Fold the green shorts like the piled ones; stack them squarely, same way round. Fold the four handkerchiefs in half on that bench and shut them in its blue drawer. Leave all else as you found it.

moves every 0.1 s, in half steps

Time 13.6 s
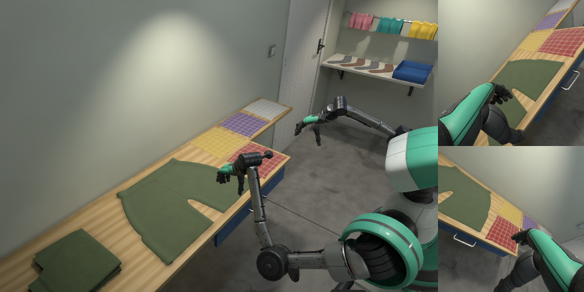C534 R604690552500600500431500572096t515488623i521606624m504606625r487607622l472604602e698678533 L519702485500600501554501416072t515496624i521410626m504409625r488409622l473407608e549713406

L524514489500538500500t500497500i500501500m500502500r500502500l500502501
L525512488500538500500t500497500i500504500m500505500r500504500l500503501
L525512488499538498500i500503500m500505500
L524514489499538498500t500488500i500506500m500503500
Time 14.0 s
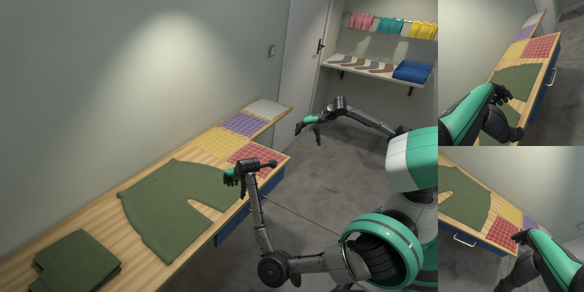C534 R604690552500600500431500572096t515488623i521606624m504606625r487607622l472604602e698678533 L524706483499600500526500403063t515492624i521414626m504413625r488414622l473412610e549715403

L524514489499538498500t501473496i500513499m500506499
L524514489502538499500t500502500i500499500m500501500
L524514489502538499500i500496500
L524514489500538500500
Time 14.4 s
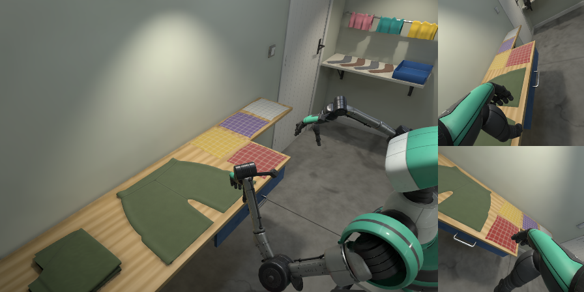C534 R604690552500600500431500572096t515488623i521606624m504606625r487607622l472604602e698678533 L529709481499600501499501400058t515488625i521416626m504415625r488414622l473412610e550717400

L524512489499536498500i500498500e495498487
L524514489499536498500e488492479
L524514489500538500500e489492481
L524514489500538500500e491492484
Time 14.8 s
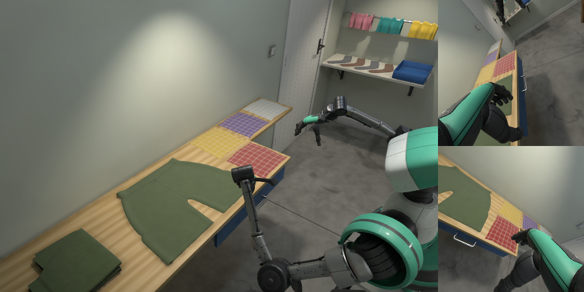C534 R604690552500600500431500572096t515488623i521606624m504606625r487607622l472604602e698678533 L534712479499600501472501404062t515491625i521415626m504415625r488414622l473412610e548717397

L525512491499538498500e491490484
L525512491499538498500e491490489
L524512489500538500500e491490489
L524514489500538500500e489488485
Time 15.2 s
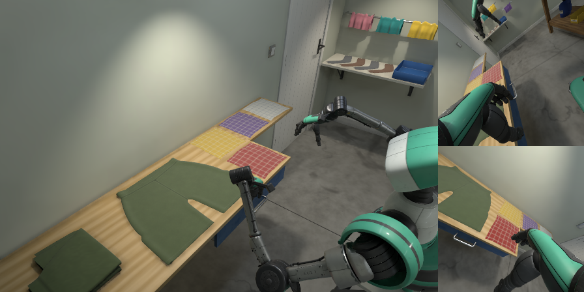C534 R604690552500600500431500572096t515488623i521606624m504606625r487607622l472604602e698678533 L539714477500600500450500414062t515491625i521415626m504415625r488414622l473412610e547715394

L524514489500538500500e487482484
L524514489501538497500e489484488
L524512489501536497500e493488495
L524512489499536498500e493488499
